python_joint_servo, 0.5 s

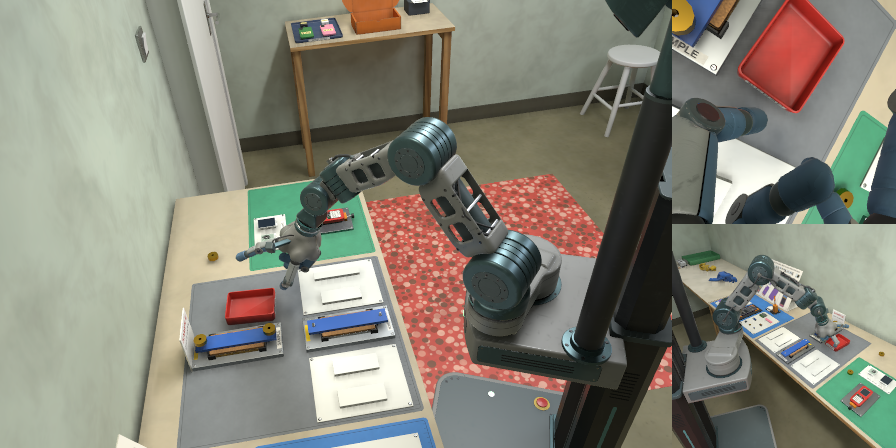R joints -71 90 32 101 -13 25 65, 607 56 88, 41 7 -91, 22 -97 3, 49, tips 0 -33 158, 119 0 143, 0 35 157, 23 0 98. Torso joints 580. Base. Camera 147 935 1004, 27 -74 -62, -96 -28 -8
arm.servo_j([-1.236, 1.575, 0.564, 1.756, -0.222, 0.433, 1.134])
arm.gripper.move(0.049)
arm.move_thumb(0.000, -0.033, 0.158)
arm.move_index(0.119, 0.000, 0.143)
arm.move_middle(0.000, 0.035, 0.157)
arm.move_ring(0.023, 0.000, 0.098)
torso.move(0.580)
base.move(0.000, 0.000, 0.000)

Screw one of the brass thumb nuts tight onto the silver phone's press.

arm.servo_j([-0.972, 1.297, 0.805, 1.380, -0.195, 0.440, 1.314])
arm.gripper.move(0.050)
arm.move_index(0.118, 0.000, 0.143)
